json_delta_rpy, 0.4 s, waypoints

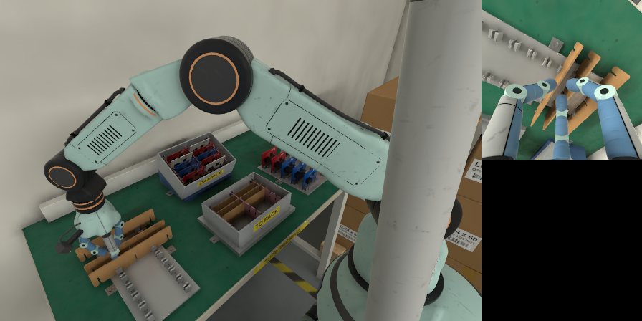R 461 369 92, 0 -1 -100, 100 -3 0, 18, tips 0 -17 147, 14 8 146, -15 9 146. Base. Camera -73 442 627, 59 -59 -54, -71 -70 -1

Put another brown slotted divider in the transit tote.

{"arm": {"position": {"x": -9.5, "y": -18.2, "z": -0.7}, "rotation": {"roll": 0.4, "pitch": -17.7, "yaw": -0.1}, "thumb": {"thumb_x": 0.0, "thumb_y": -0.8, "thumb_z": 0.2}, "index": {"index_x": -0.5, "index_y": 0.8, "index_z": -0.1}, "middle": {"middle_x": -0.1, "middle_y": 0.0, "middle_z": 0.0}}, "base": {"forward": -0.1, "left": 0.0, "turn_left": 0.0}}
